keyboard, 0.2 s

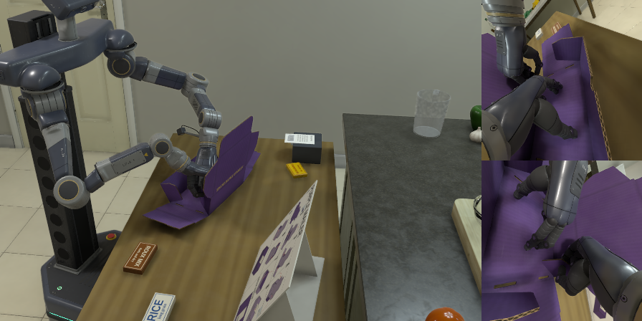R -115 961 1423, 19 93 -33, 88 -1 47, 0, tips 17 38 105, 19 52 108, 6 45 63, -10 43 56, -22 42 51. L -134 992 1543, 2 100 -3, 14 3 99, 93, tips 15 9 123, 24 -102 125, 5 -97 126, -10 -40 66, -21 -39 59. Base. Camera 1008, 0 50 87, 100 0 0

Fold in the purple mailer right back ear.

L> x3 middle 0 -3 0
